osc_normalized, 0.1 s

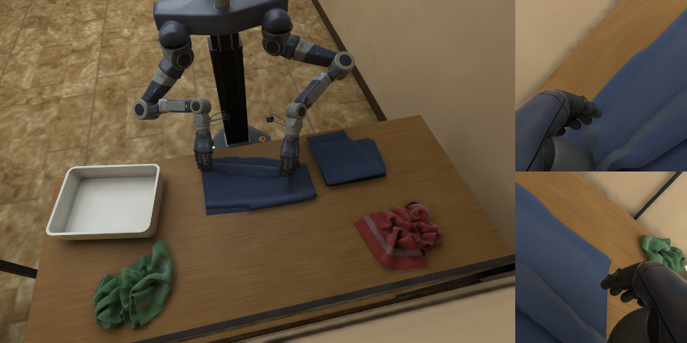R 443 -164 59, 22 -3 -98, 97 -14 22, 96, tips 15 -10 124, 21 103 125, 4 104 126, -12 102 122, -27 99 105. L 534 147 60, 20 -9 -98, -90 38 -22, 96, tips 15 9 124, 21 -102 125, 4 -104 125, -13 -104 122, -27 -98 105. Base. Camera 1128 -76 1079, -50 9 -86, 20 98 -1

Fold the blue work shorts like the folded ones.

[0.002, 0.018, 0.003, 0.005, 0.030, -0.017, -1.00, 0.000, 0.000, 0.000, 0.000, 0.000, 0.000, 0.000, 0.000, 0.000, 0.000, 0.010, 0.000, 0.000, 0.000, 0.000, -0.006, -0.009, 0.003, 0.013, 0.030, 0.012, -0.99, 0.000, 0.000, 0.000, 0.000, -0.011, -0.004, 0.000, 0.000, 0.000, 0.000, 0.000, 0.000, 0.000, 0.000, 0.000, 0.000, 0.000, 0.000]
